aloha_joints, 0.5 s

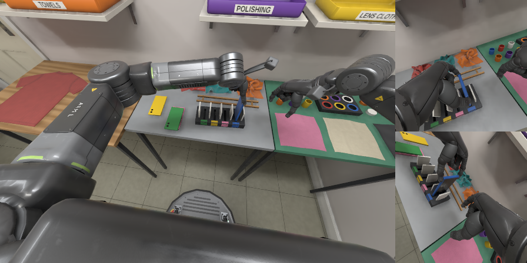R joints 78 65 -68 110 -101 62 -169, 491 -254 171, 0 0 -100, 83 55 0, 50, tips 15 2 125, 15 91 126, 7 44 74, -10 41 66, -21 39 60. L joints 88 11 -86 90 48 -68 95, 538 -120 169, 1 -40 -92, -100 -2 0, 43, tips 15 -8 124, 14 -87 125, 6 -45 62, -10 -43 56, -22 -42 51. Torso joints 261. Base. Head 8 54. Camera 98 8 555, 52 8 -85, 14 -99 -1
[1.538, 0.185, -1.495, 1.577, 0.846, -1.192, 1.653, 0.45, 0.015, -0.008, 0.124, 0.014, -0.087, 0.125, 0.006, -0.045, 0.062, -0.010, -0.043, 0.056, -0.022, -0.042, 0.051, 1.355, 1.140, -1.192, 1.923, -1.756, 1.087, -2.954, 0.52, 0.015, 0.002, 0.125, 0.015, 0.091, 0.126, 0.007, 0.044, 0.074, -0.010, 0.041, 0.066, -0.021, 0.039, 0.060, 0.261, 0.000, 0.000, 0.000, 0.139, 0.943]

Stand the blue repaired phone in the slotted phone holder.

[1.518, 0.186, -1.503, 1.576, 0.824, -1.180, 1.659, 0.29, 0.016, -0.036, 0.120, 0.017, -0.059, 0.121, 0.006, -0.045, 0.062, -0.010, -0.043, 0.056, -0.021, -0.042, 0.051, 1.355, 1.140, -1.192, 1.923, -1.756, 1.087, -2.954, 0.53, 0.015, 0.002, 0.125, 0.015, 0.091, 0.126, 0.007, 0.044, 0.074, -0.010, 0.041, 0.066, -0.021, 0.039, 0.059, 0.261, 0.000, 0.000, 0.000, 0.139, 0.942]
